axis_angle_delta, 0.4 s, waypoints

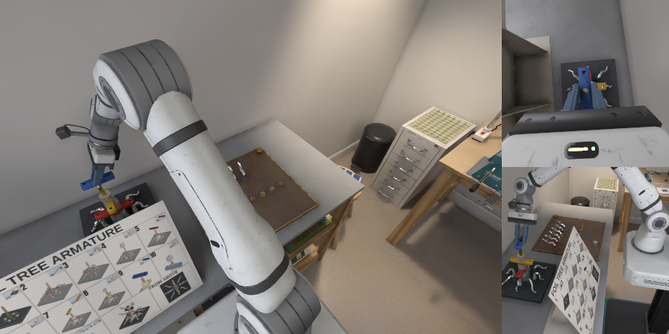R 637 213 242, 0 50 -87, 100 -2 -1, 22. Base. Camera -10 105 781, 57 -39 -72, -57 -82 0

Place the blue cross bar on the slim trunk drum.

position: 0.6 0.8 -0.3; rotation: 0.58 -0.39 -0.71 0.7; gripper: 1.6
base: 0.0 0.0 0.0
